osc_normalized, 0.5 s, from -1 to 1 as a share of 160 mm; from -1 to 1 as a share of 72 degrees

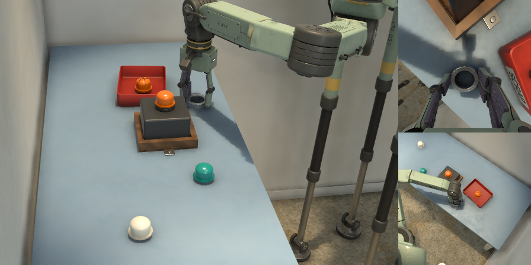R 571 -190 22, 0 0 -100, 49 -87 0, 55. Base. Camera 1318 906 768, -48 -69 -54, -84 55 4

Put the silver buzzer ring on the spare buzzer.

[0.004, 0.005, 0.150, 0.000, 0.001, 0.076, 0.29, 0.000, 0.000, 0.000]
